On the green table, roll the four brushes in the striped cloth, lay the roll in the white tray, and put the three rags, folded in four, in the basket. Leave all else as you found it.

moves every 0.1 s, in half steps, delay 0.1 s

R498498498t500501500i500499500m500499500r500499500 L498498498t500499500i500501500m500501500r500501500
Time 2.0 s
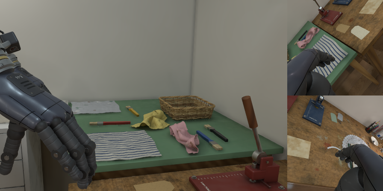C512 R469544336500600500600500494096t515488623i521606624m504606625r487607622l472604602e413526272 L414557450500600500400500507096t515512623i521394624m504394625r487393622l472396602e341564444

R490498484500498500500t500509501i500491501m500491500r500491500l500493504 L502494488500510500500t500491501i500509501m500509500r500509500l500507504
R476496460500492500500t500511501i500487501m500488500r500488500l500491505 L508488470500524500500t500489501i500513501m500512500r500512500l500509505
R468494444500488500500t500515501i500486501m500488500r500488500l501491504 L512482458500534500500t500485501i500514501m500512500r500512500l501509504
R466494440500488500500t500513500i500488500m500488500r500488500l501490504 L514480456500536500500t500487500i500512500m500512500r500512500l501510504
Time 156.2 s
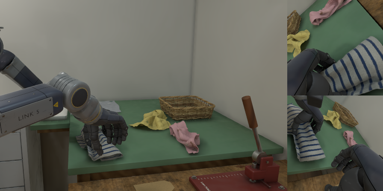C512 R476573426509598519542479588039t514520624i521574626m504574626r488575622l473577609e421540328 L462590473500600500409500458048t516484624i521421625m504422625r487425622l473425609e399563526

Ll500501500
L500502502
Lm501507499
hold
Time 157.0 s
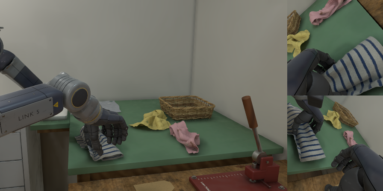C512 R476573426509598519542479588039t514520624i521574626m504574626r488575622l473577609e421540328 L462590473500600500409500458047t516484624i521422626m504422625r487424622l473426609e399562526

hold
Li500512498m500507499
Lr500503499
hold
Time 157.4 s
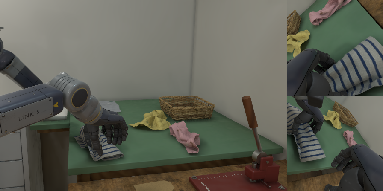C512 R476573426509598519542479588039t514520624i521574626m504574626r488575622l473577609e421540328 L462590473500600500409500458047t516485624i521422626m504423626r487425622l473427609e399562526

Lm500507498
hold
Lr501502500
hold
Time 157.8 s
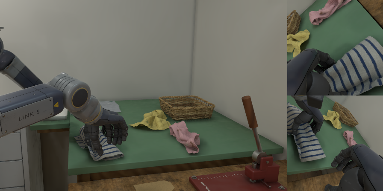C512 R476573426509598519542479588039t514520624i521574626m504574626r488575622l473577609e421540328 L462591473500600500410500457047t516485625i521422625m504423625r487424621l473427609e399563526

hold
hold
L498494500500502500500
L498488500t500477495l500501500
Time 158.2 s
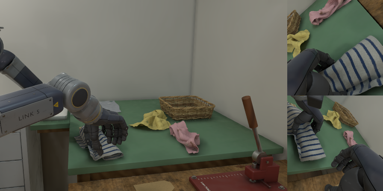C512 R476573426509598519542479588039t514520624i521574626m504574626r488575622l473577609e421540328 L462590473500600500409500458046t516484625i521423625m504423625r488425621l473427609e399562526

L500484502
L500484502i499510499m501509499r500502500
L498488500500502500500t500484496i500505499m501512498r500502500l500502500
L500486500t500486497l500503500
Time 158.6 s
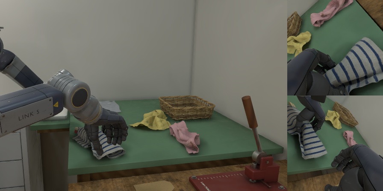C512 R476573426509598519542479588039t514520624i521574626m504574626r488575622l473577609e421540328 L463587473500600500409500459032t516473623i521434624m503420627r488427621l473428609e400562526

L500484500t500487497
L500484500502502498500t500490498i500501500r500502500l500502500
L502486502506504486500t500493499i500499501m501513498r500501500e500492510
L506486504510506474500t499495499i500498501m501512498l500501500e490494516
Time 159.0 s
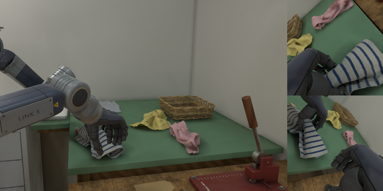C512 R476573426509598519542479588039t514520624i521574626m504574626r488575622l473577609e421540328 L463585473502600501408502460031t517474623i521435624m503420627r488428621l472430609e401561526

L506486504510506468500t499497500i500497501l500501500e486498516
L506486502510506466500t498497500l500502500
L508486502512506466500t498498500i500498501m500509498
L508486502512508468500t499497499i500498500
